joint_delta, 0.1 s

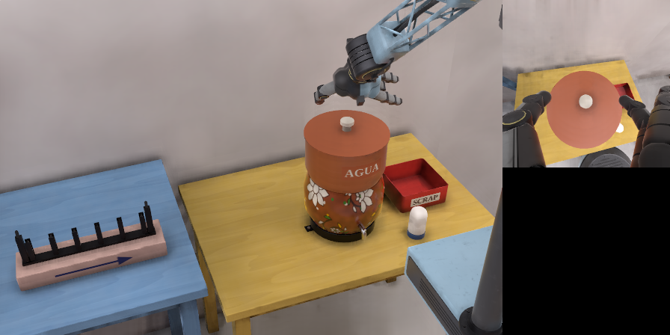R joints -22 8 3 128 107 -27 10, 659 152 450, 65 -16 -74, -22 -98 2, 124, tips 0 -76 176, 30 123 158, 0 71 178, -30 123 158. Torso joints 530. Camera -663 785 1286, 78 -21 -59, -29 -96 -5

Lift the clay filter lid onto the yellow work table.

R498524504487540476522485t500506500i500502499m500489500r500502499
